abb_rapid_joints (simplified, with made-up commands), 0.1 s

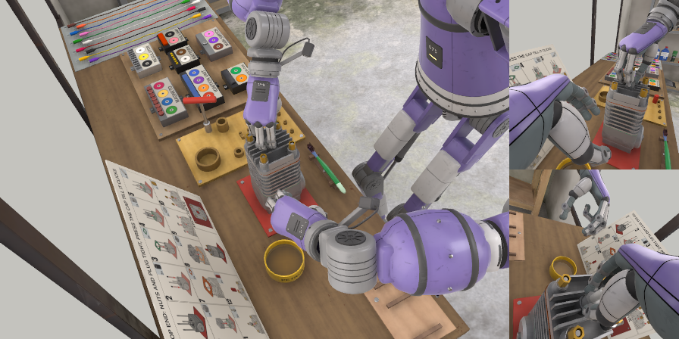R joints 125 37 -112 117 67 -40 43, 463 1 218, 2 3 -100, 64 77 4, 13, tips 15 31 124, 24 60 126, 5 59 125, -10 42 56. L joints 77 54 -55 81 123 -71 -27, 488 179 214, -40 -48 -78, -64 76 -13, 49, tips 15 -15 124, 24 -78 126, 6 -79 125, -10 -41 66. Torso joints 466. Base. Camera 678 537 891, -18 -57 -80, -89 43 -11
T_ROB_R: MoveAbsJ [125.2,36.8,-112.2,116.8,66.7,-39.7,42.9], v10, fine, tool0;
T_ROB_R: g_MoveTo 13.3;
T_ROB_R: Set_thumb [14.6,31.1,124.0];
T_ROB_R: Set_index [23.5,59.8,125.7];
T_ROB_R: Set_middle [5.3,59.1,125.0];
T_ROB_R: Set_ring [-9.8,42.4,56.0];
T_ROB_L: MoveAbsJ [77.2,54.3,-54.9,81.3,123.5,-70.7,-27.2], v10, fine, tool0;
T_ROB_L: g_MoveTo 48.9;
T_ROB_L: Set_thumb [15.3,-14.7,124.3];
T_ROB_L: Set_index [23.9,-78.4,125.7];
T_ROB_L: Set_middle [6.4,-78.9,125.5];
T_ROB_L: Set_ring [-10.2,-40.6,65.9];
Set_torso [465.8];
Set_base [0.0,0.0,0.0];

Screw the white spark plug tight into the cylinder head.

T_ROB_R: MoveAbsJ [125.3,37.0,-112.4,116.4,67.8,-39.1,41.1], v20, fine, tool0;
T_ROB_R: g_MoveTo 0.0;
T_ROB_R: Set_thumb [16.6,45.6,119.0];
T_ROB_R: Set_index [22.0,50.3,122.2];
T_ROB_R: Set_middle [5.3,53.1,122.0];
T_ROB_R: Set_ring [-9.8,43.0,56.0];
T_ROB_L: g_MoveTo 48.8;
T_ROB_L: Set_thumb [15.3,-14.2,124.3];
T_ROB_L: Set_middle [6.4,-78.9,125.6];
T_ROB_L: Set_ring [-10.2,-40.8,65.3];
Set_base [-0.1,-0.1,0.0];
